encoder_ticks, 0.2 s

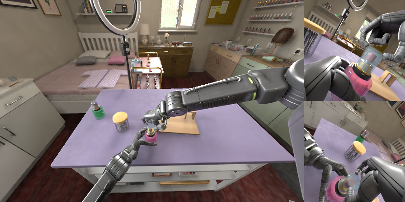R joints 120 29 -121 119 82 -33 40, 458 7 123, -3 -1 -100, 56 83 -3, 20, tips 15 17 91, 14 61 91, 5 38 53, -9 36 47, -18 35 43. L joints -6 20 -30 125 1 -26 89, 461 2 48, 35 -91 -23, -94 -33 -11, 81, tips 13 9 104, 17 -87 105, 3 -88 105, -11 -88 102, -24 -84 88. Torso joints 700. Base. Camera 159 3 520, 78 0 -62, 0 -100 0
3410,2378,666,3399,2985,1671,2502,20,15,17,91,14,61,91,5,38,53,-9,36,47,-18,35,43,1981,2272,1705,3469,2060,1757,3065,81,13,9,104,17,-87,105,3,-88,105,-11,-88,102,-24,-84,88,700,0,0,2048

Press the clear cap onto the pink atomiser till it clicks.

3409,2377,666,3398,2984,1671,2504,5,17,42,80,19,37,78,5,38,53,-9,36,46,-18,35,43,1964,2312,1726,3501,2082,1758,3074,81,13,10,103,17,-88,104,3,-89,105,-11,-89,102,-23,-87,87,699,0,0,2048
